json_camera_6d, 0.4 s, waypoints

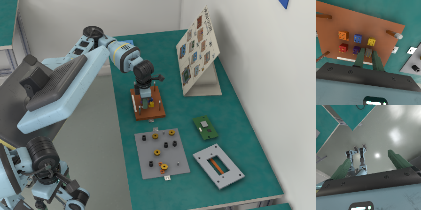R -291 274 1135, 0 72 70, -29 67 -68, 110. L -62 -5 1867, 0 71 70, 18 69 -70, 23. Base. Camera 1337, 0 -72 -70
{"right": {"position": [-0.291, 0.274, 1.135], "rotation": [0.956, 0.208, -0.208, -0.295, 0.667, -0.684], "gripper": 0.110}, "left": {"position": [-0.062, -0.005, 1.867], "rotation": [0.984, -0.125, 0.128, 0.179, 0.688, -0.703], "gripper": 0.023}, "base": [0.000, 0.000, 0.000]}

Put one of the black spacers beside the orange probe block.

{"right": {"position": [-0.291, 0.274, 1.135], "rotation": [0.956, 0.208, -0.208, -0.294, 0.667, -0.684], "gripper": 0.110}, "left": {"position": [-0.062, -0.034, 1.816], "rotation": [0.982, -0.128, 0.137, 0.188, 0.690, -0.699], "gripper": 0.023}, "base": [0.000, 0.000, 0.000]}
